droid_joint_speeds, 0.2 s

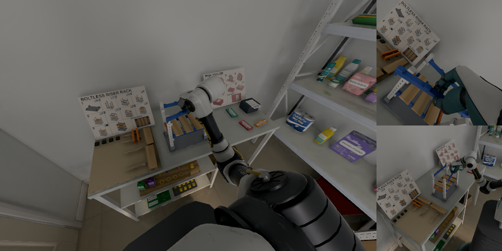R joints 26 24 130 22 -106 13, 473 -295 326, 17 -3 -98, 98 3 17, 7, tips 14 36 124, 24 58 125, 7 58 125, -10 43 56, -22 42 51. Torso joints 457. Base. Camera 60 -47 712, 59 -37 -71, -53 -85 0

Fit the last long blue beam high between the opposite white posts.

[-0.41, 0.16, 0.10, -0.31, 0.35, 0.46, 1.00, 0.000, 0.000, 0.000, 0.000, 0.000, 0.000, 0.000, 0.000, 0.000, 0.000, 0.000, 0.000, 0.000, 0.000, 0.000, 0.000, 0.000, 0.000, 0.00]
